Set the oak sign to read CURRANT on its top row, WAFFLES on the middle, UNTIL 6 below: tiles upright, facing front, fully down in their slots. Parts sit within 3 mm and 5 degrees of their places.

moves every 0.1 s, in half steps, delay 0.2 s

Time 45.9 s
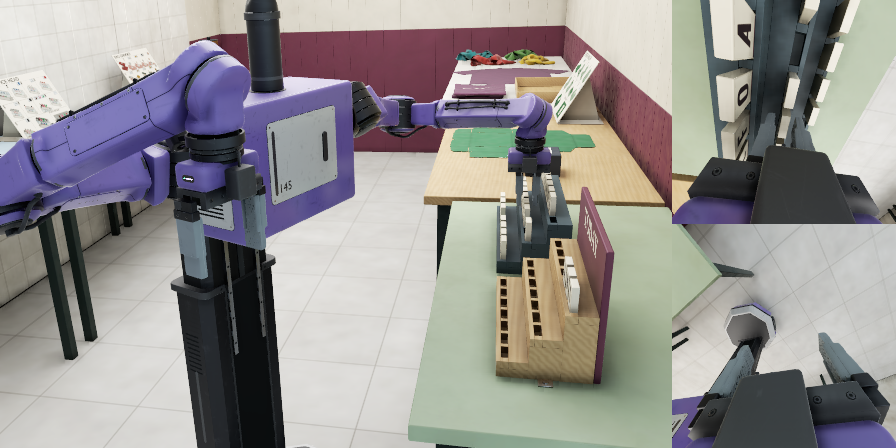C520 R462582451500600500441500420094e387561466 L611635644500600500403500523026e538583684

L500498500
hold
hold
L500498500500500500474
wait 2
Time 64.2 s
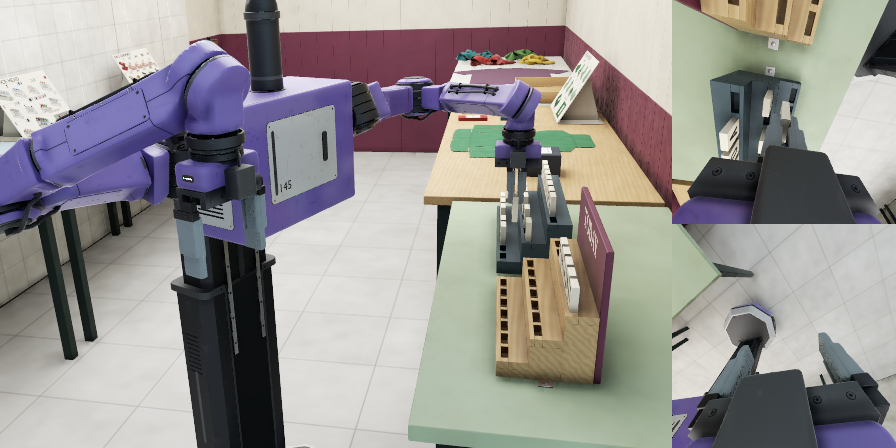C520 R462582451500600500441500420094e387561466 L595620609500600500403500523011e548572680

L520482380493500493500
L520488378492500490500
L520492378490502490500
L522496378490502490500
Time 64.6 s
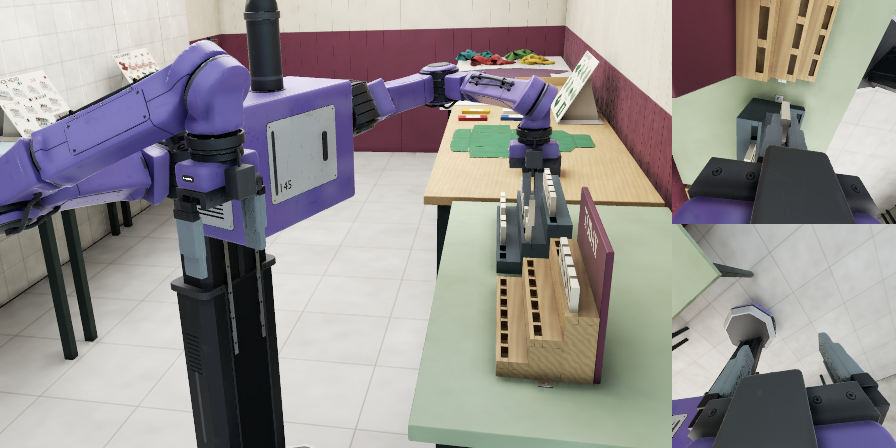C520 R462582451500600500441500420094e387561466 L599616586503600498403503523011e565561665

L521498382489500492500
L518504398489500492500
L516510420491500492500
L510516451
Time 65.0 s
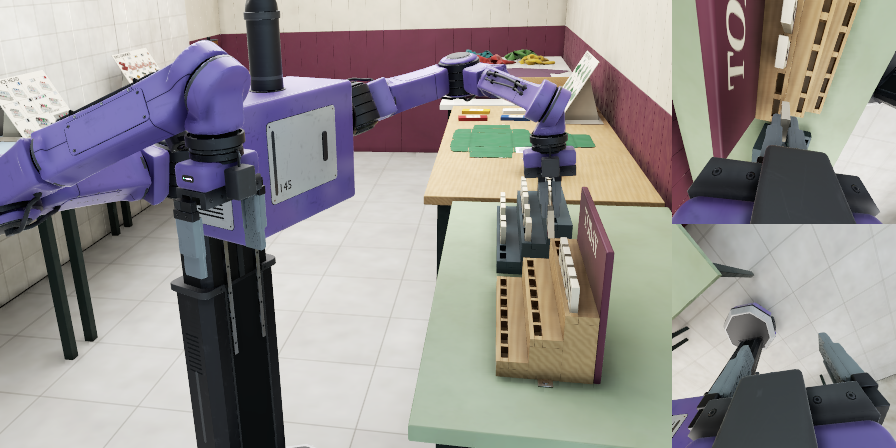C520 R462582451500600500440500420094e387561466 L602616569507600494403508523011e571556653

L507518477
L503514494496500497500
hold
hold
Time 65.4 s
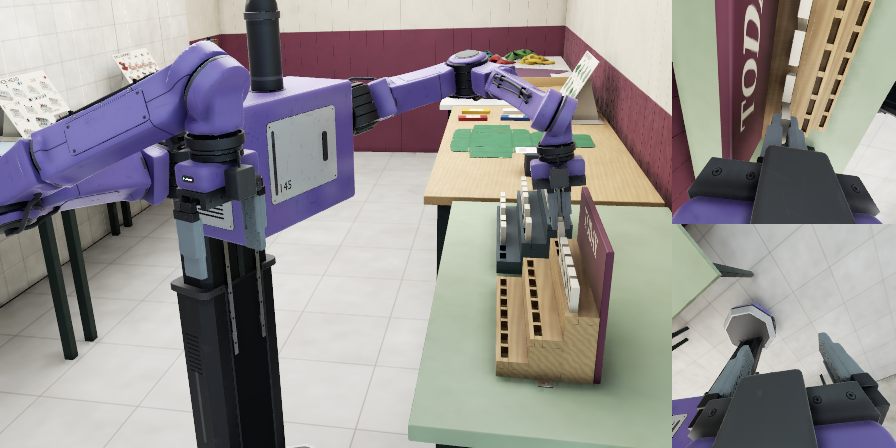C520 R462582451500600500441500420094e387561466 L604618560510599491403512523011e574554645

hold
hold
L500500500
L500506500e502512498
L500510502
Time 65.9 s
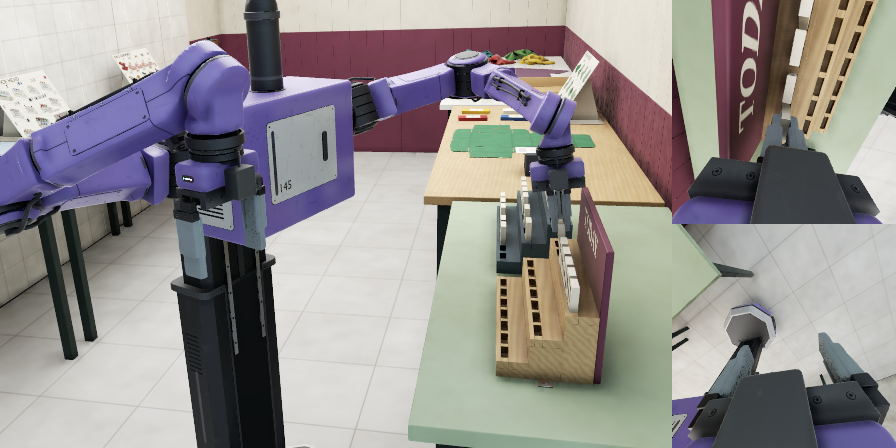C520 R462582451500600500440500420094e387561466 L604619560511599490403513523011e574555646

L497508504
L495504507
L495504507504500503500
L499508504507500507500
